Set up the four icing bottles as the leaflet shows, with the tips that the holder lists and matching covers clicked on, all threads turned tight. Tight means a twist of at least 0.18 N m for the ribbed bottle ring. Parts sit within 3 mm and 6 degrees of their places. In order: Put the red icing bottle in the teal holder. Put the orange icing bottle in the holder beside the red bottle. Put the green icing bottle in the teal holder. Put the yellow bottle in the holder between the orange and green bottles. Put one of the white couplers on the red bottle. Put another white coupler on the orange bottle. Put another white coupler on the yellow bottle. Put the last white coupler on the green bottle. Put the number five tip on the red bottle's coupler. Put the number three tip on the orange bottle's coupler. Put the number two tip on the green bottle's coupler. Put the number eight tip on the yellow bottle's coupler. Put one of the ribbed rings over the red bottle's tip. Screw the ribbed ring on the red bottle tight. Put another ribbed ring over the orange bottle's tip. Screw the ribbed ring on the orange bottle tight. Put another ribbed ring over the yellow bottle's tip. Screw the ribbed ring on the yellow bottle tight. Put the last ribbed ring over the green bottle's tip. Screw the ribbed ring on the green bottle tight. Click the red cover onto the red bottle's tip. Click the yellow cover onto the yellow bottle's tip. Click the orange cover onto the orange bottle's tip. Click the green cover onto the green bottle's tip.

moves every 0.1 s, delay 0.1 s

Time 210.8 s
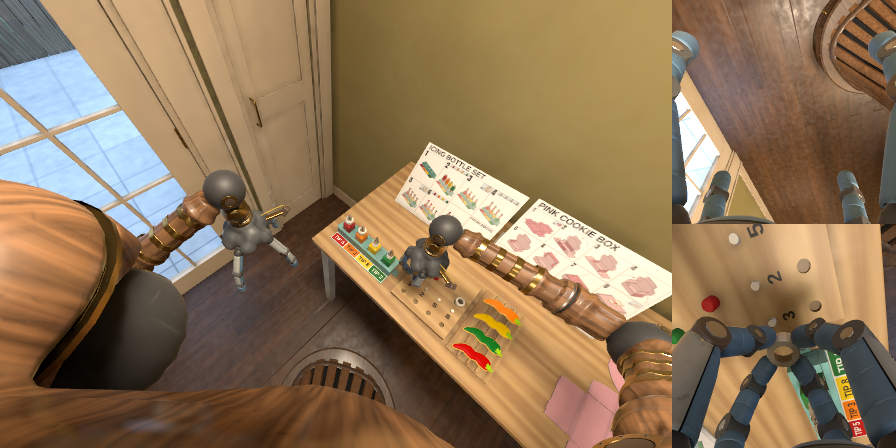C556 R574709337501600500404501528027t500476678i524500679m500523679r476500679e648631263 L445670334500600499596500472195t500610679i610500679m500390679r390500679e364638280

R484472514500451501500
R484473514500451501500
R482476516500450501500e496462538
R480482519500450501500e489466539
R478489521500451501500e484473537
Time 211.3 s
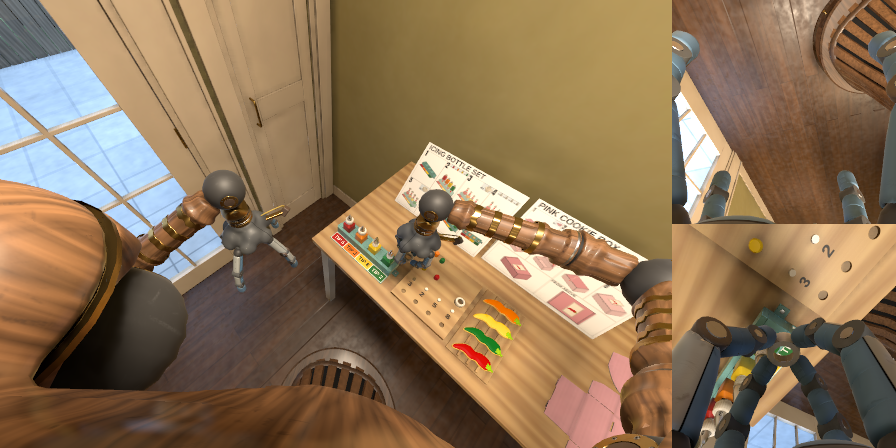C556 R564695346500600499423500437027t500476678i524500679m500523679r476500679e648610285 L445670333500600499596500472195t500610679i610500679m500390679r390500679e364638280

R477495522500452501500e480480534
R476499522500453501500e477484532
R476501521501453501500e476484530
R477502521501453501500
R478504521501459500500
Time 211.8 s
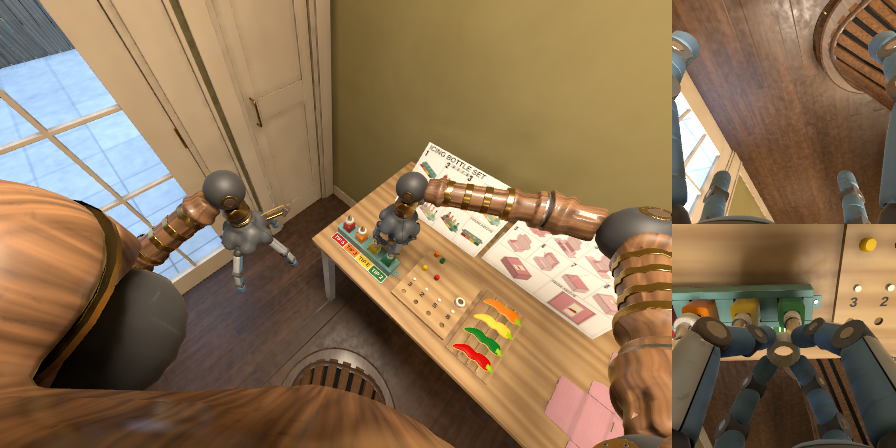C556 R550694358500600499505499400027t500476678i524500679m500523679r476500679e637597304 L445670333500600499596500472195t500610679i610500679m500390679r390500679e365638280

R479507520501466500500
R484514515501478501500
R490520509500490501500
R496518503
R499511500
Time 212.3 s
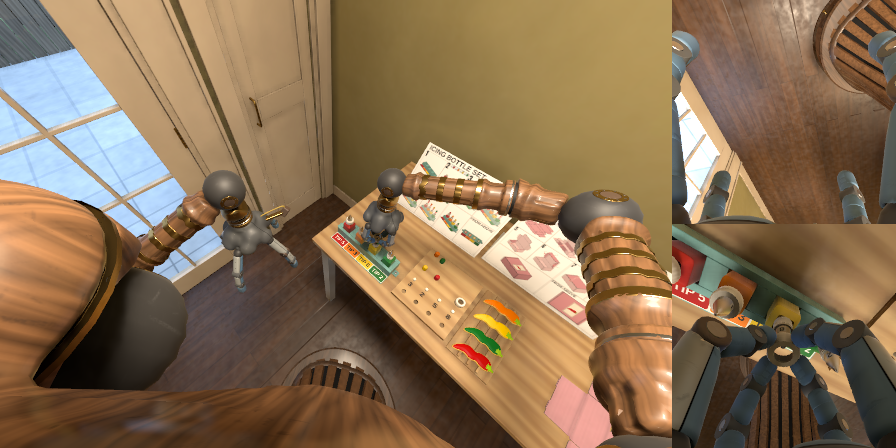C556 R541702367500600498548498412027t500476678i524500679m500523679r476500679e624597314 L445670333500600499596500472195t500610679i610500679m500390679r390500679e365638279

R501505499
R501501499
hold
hold
R501500498
R502501498
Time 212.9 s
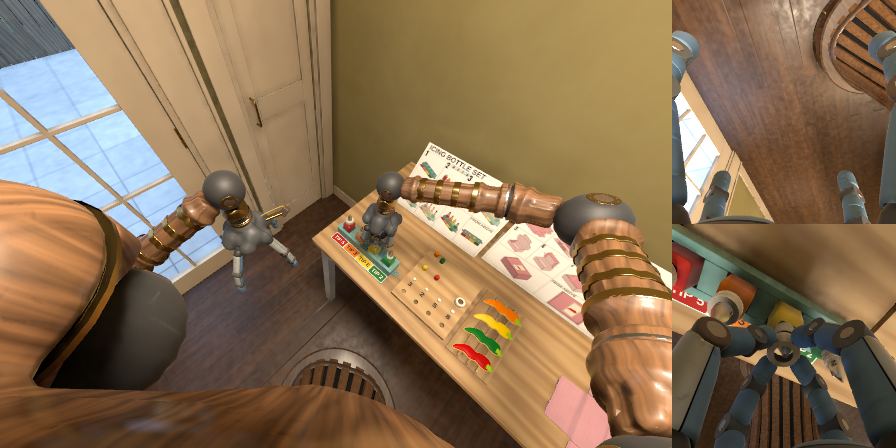C556 R541704367500600499548499412027t500476678i524500679m500523679r476500679e623600314 L445670333500600499596500472195t500610679i610500679m500390679r390500679e365638279

R502503498
R502504498e499500501
R501505498
R501504499
R500504499
